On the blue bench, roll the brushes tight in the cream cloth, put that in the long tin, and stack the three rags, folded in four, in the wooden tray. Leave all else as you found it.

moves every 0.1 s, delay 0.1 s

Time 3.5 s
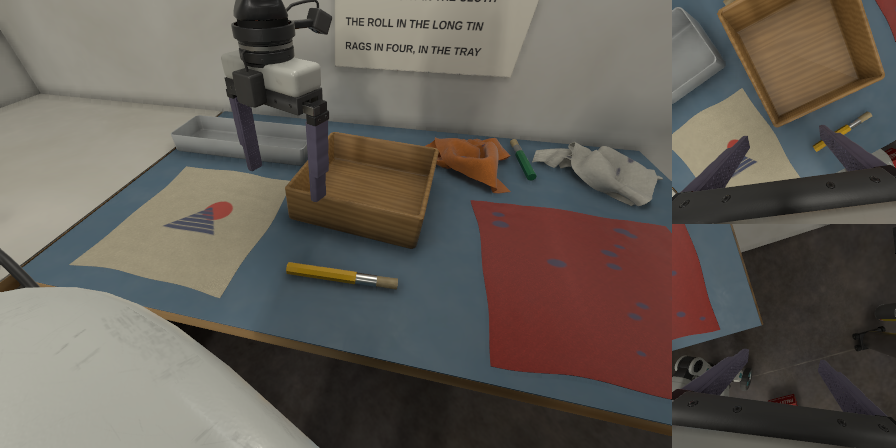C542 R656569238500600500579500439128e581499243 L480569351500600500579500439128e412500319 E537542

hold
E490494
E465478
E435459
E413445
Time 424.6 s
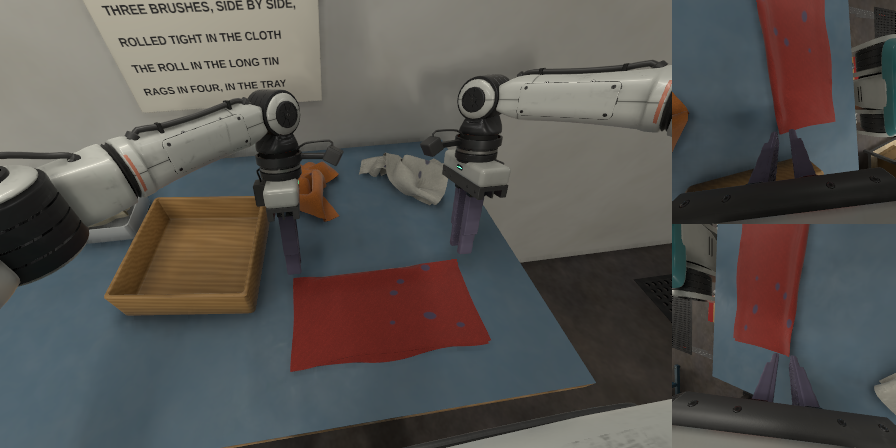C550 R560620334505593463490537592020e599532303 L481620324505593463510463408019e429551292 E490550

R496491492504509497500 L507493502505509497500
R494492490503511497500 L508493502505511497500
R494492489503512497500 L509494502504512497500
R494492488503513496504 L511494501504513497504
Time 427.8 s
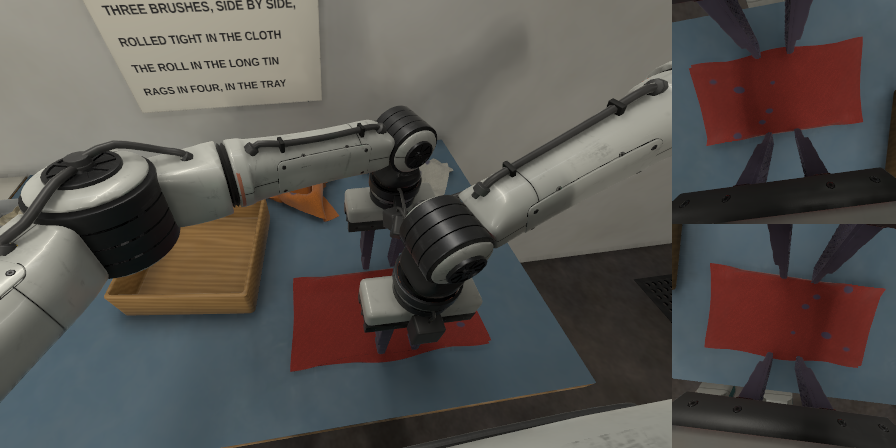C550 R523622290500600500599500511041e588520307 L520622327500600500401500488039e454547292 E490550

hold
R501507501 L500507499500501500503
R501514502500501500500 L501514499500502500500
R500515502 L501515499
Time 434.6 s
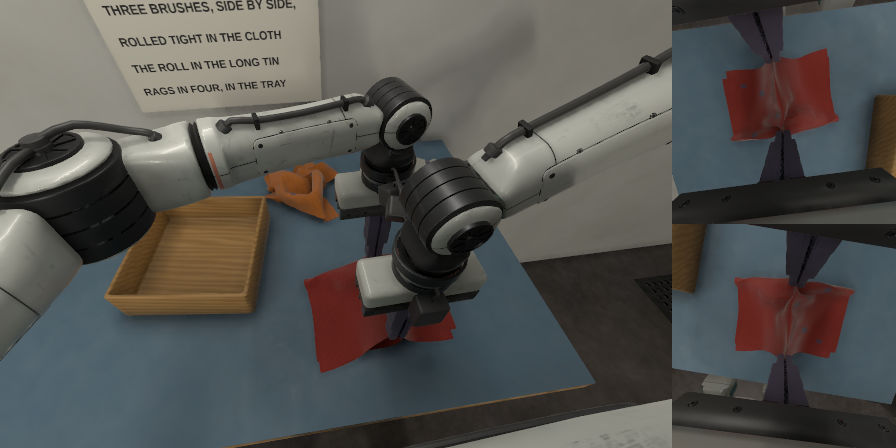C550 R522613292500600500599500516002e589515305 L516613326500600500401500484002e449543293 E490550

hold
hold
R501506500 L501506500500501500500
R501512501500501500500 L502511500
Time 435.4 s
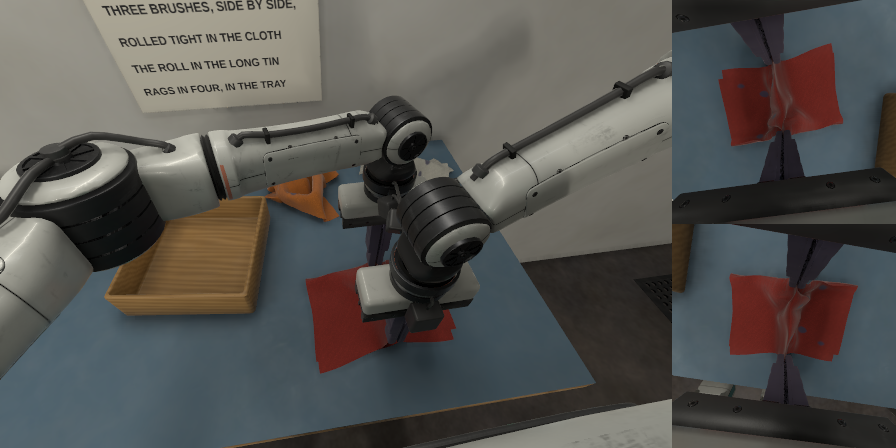C550 R522619292500600500599500514002e589518306 L518619326500600500401500486002e450546293 E490550

R500513501500501500500 L503514501
R501513501500501500500 L503513500501501500500
R501513501500501500500 L502513500501502500500
R500512501e496505502 L502512500
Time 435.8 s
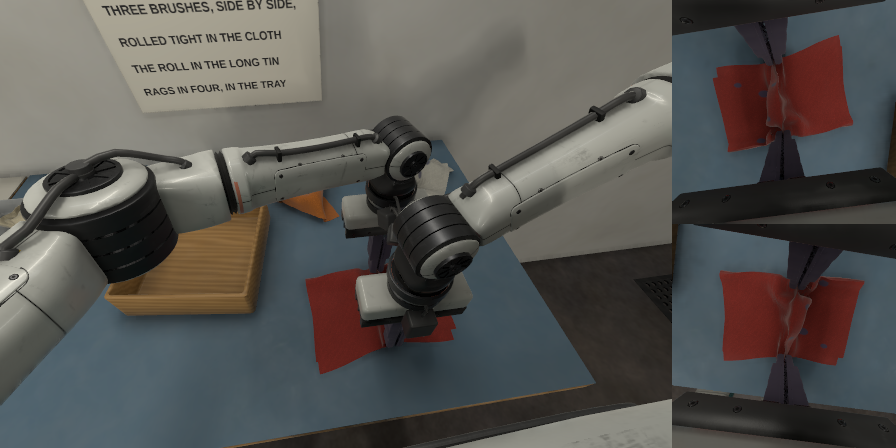C550 R522625293500600500599500512002e587522307 L519625326500600500401500488002e453549292 E490550

R500508501500501500500e497501502 L501507500
hold
hold
hold
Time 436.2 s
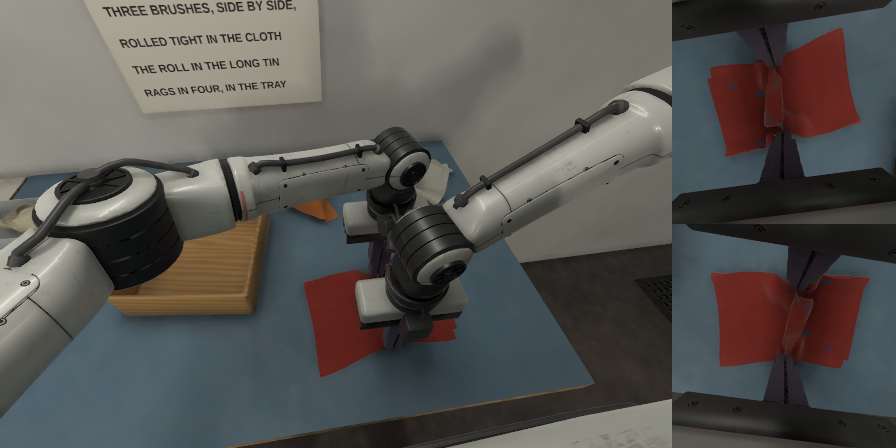C550 R522628293500600500599500511002e586524308 L519628327500600500401500488002e453551292 E490550

R500496502502500500500 L500496501499500499500
R499492504503500501500 L499491501498500499500
R498491505503499501500 L499490500498500500500
R499491505503499500500 L499490500498499500500
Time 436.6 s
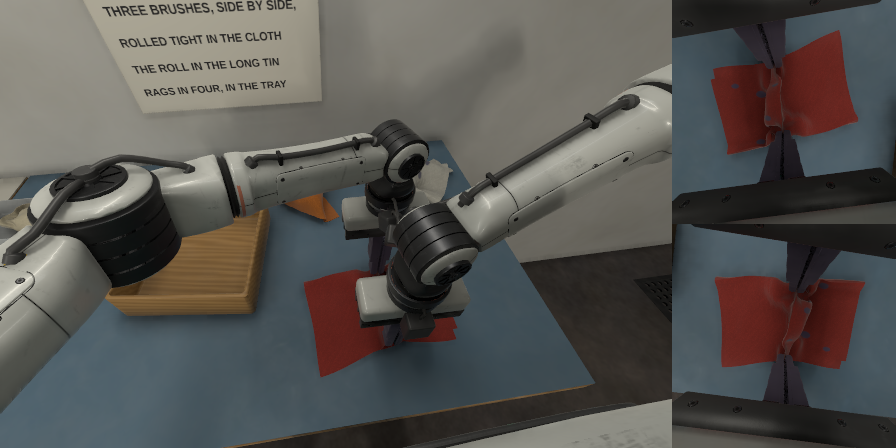C550 R522626294499600503599500512002e587523308 L519626327501600499401500489002e453550292 E490550

R499491505504500500500 L499490500498499500500
R499491505504500501500 L498490501
R499491505503499501500 L499490501499500500500
R499492505503499500500 L499490500498499500500
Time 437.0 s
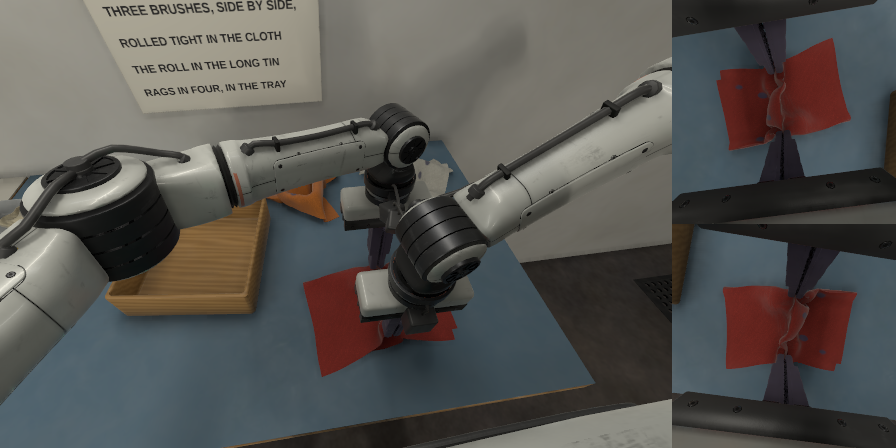C550 R522622296499600508599500512002e587520307 L518621327501600496401500488002e453548292 E490550

R499495503
hold
hold
hold
hold
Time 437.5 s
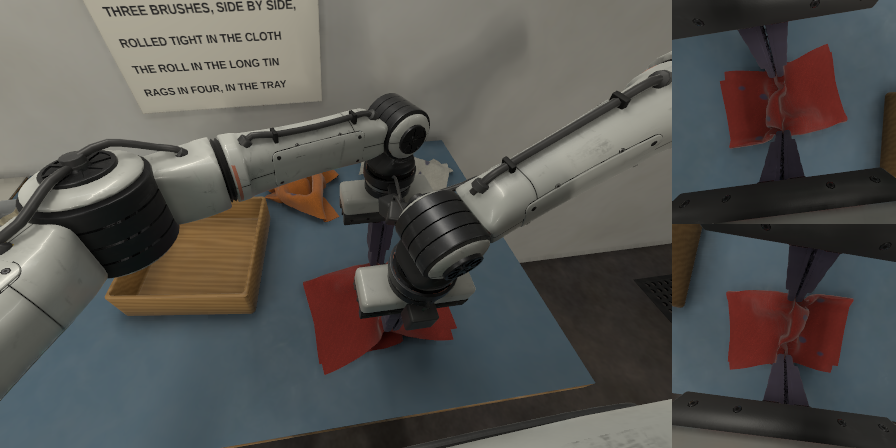C550 R521620298499599510599500513002e587519307 L518619327501600495401500487002e453547292 E490550

R500501499500500500510 L500501500
R500501499500500500509 L500502500
R500502499 L500503500
R500502499500500500514 L500503500
R500502498 L500503500
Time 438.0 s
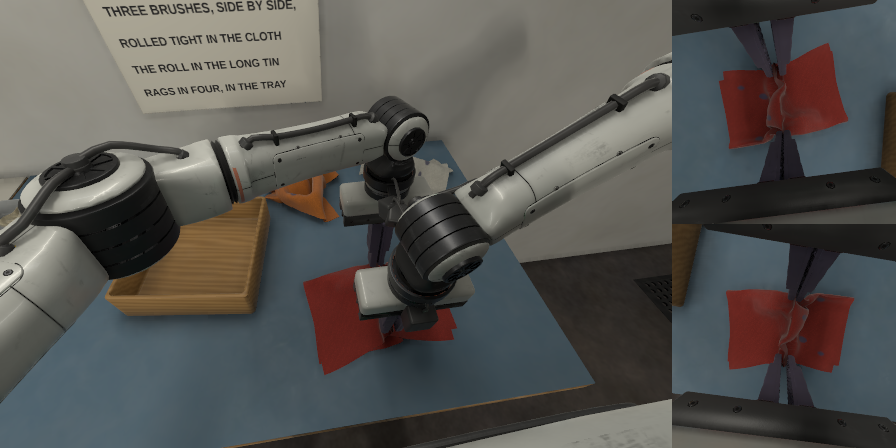C550 R521621297499599511599500513012e587519307 L518620327501600495401500487002e453548292 E490550

R500502498500500500511 L500503500
L500503500
R500501499 L500502500
L500501500
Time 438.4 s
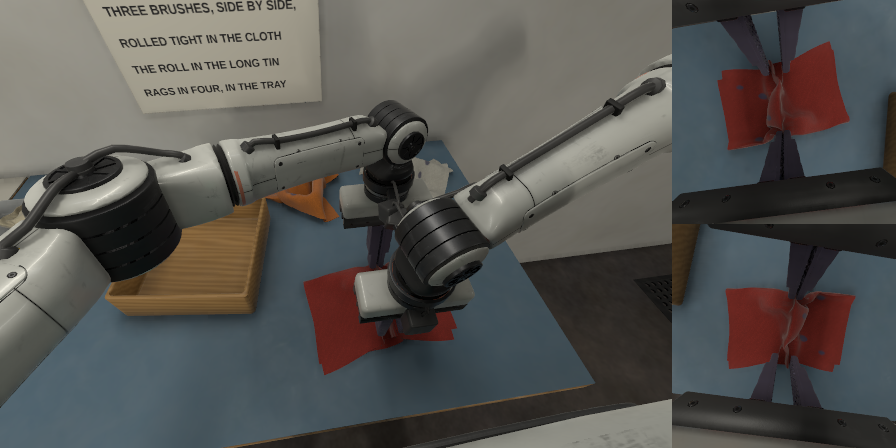C550 R521622297499599511599500513022e586520307 L518621327501600495401500487002e453549292 E490550

hold
hold
R502492499500500502500
R503484498
R504483499500500503500
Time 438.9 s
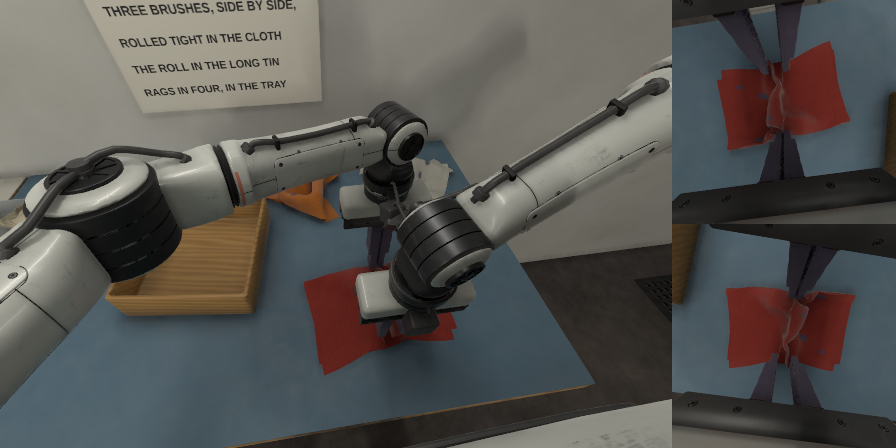C550 R522620296498599510599501513022e588519306 L518622327501600495401500487002e454549292 E490550

R505487499499500503500
R507491500499500503500
R508494501499499503497
R510498502499499503500
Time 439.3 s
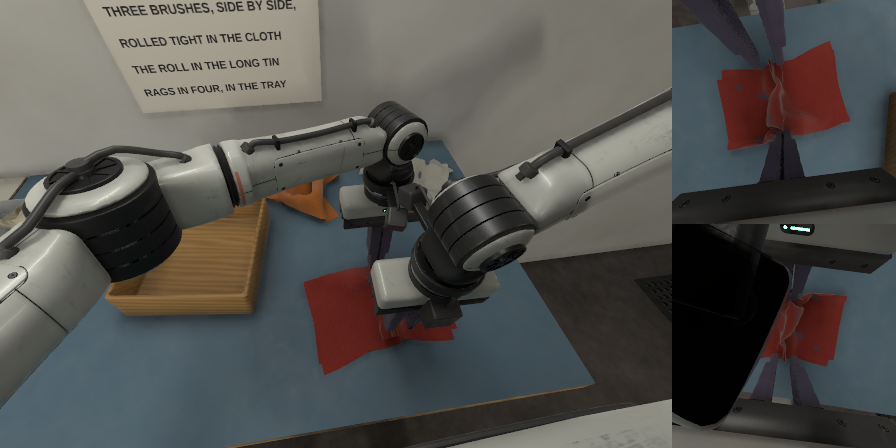C550 R524614296493599510599505513022e596517302 L518622327501600495401500487002e453549292 E490550

R513501503499500503500
R517503505498500504500e530506479
R521505508496500504497e533510475
R525507509496500504500e535521471
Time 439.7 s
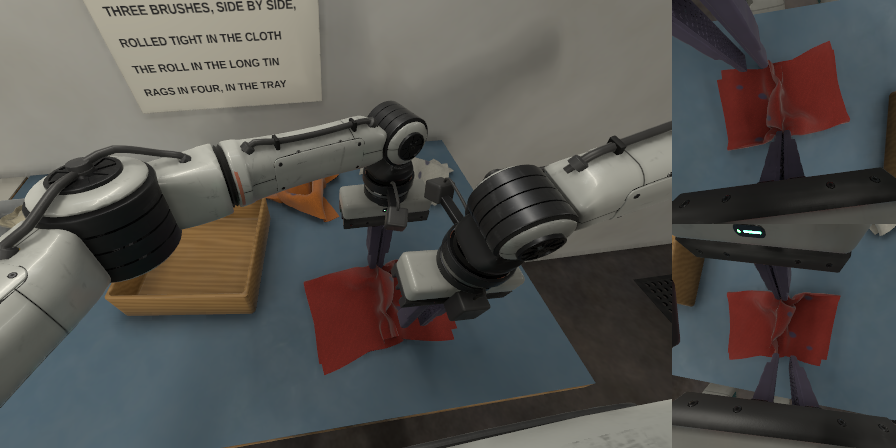C550 R531614298487599507598512514016e612520291 L518621327501600495401500487002e453548292 E490550

R528510510496500504500e536528467
R531513512495500504500e531528466
R531515512494499503500e523524471
R520510508
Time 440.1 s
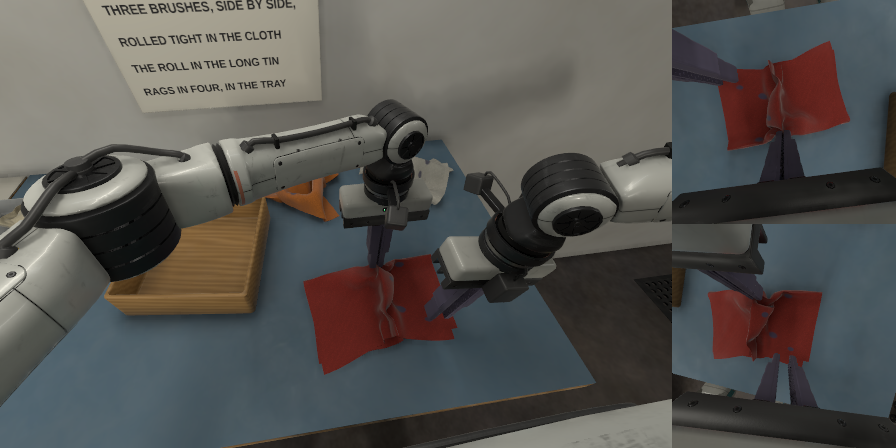C550 R542618302481598500597519513016e623529280 L518621327501600495401500487002e453548292 E490550

R507503502500500500497
hold
R499500500500500500500
hold
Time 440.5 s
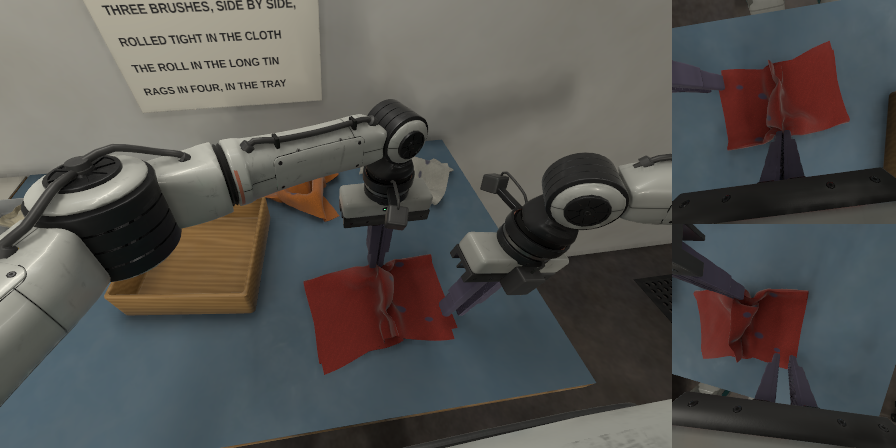C550 R548620303479598498597521513016e627533275 L518621327501600495401500487002e453548292 E490550

hold
hold
R499508499
R498516499
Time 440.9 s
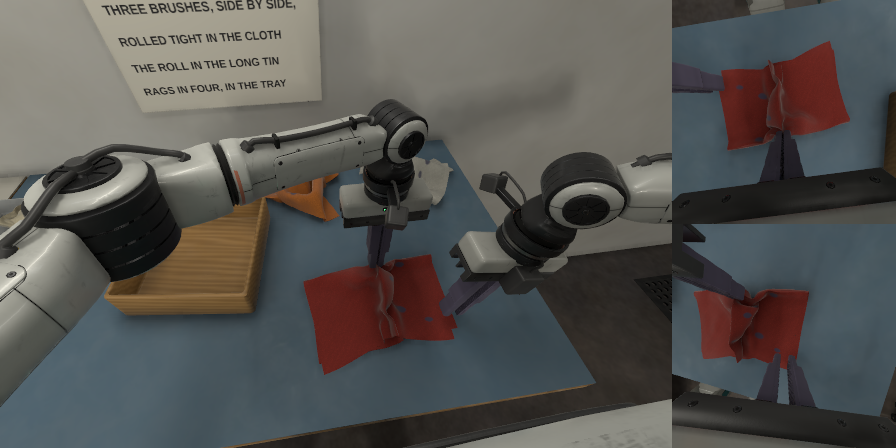C550 R547621304479598497597521513013e626533276 L518621327501600495401500487002e453548292 E490550

R498517498
R499514499
R500511500
R500509500
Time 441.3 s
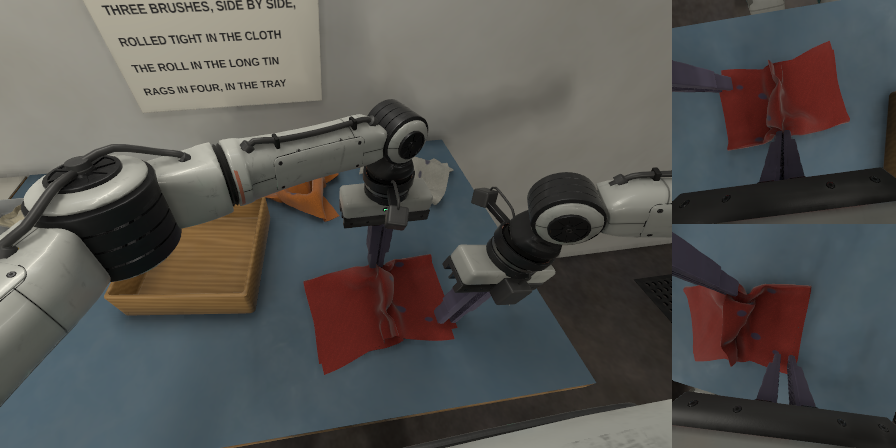C550 R547627303479598497597521513013e625534277 L518621327501600495401500487002e453548292 E490550

R500507500
R500505500e501506500
R500503500
hold
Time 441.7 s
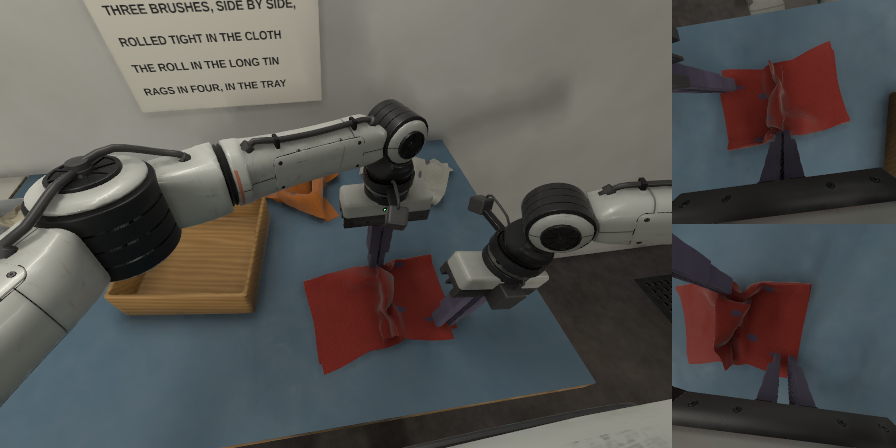C550 R547630303479598497597521513013e625536278 L518621327501600495401500487002e453548292 E490550

hold
R506502501
R511502503
R514502504
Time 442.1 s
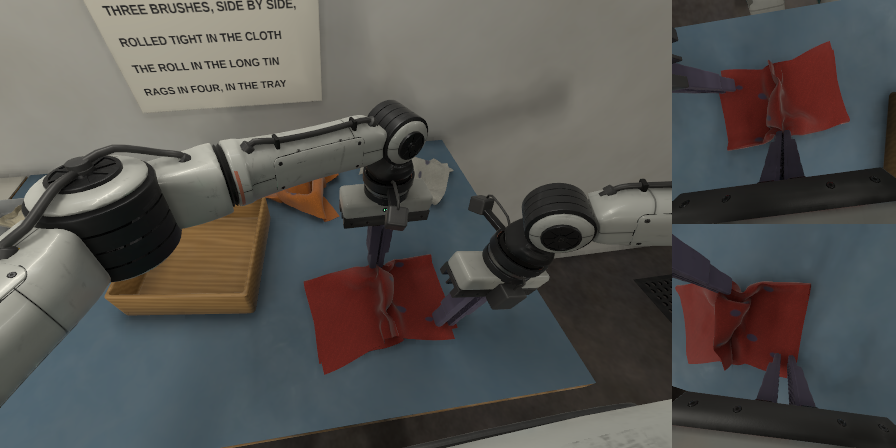C550 R547630303479598497597521513013e626537277 L518621327501600495401500487002e454548292 E490550

R514502505
R515502505
R515502504
R515502504
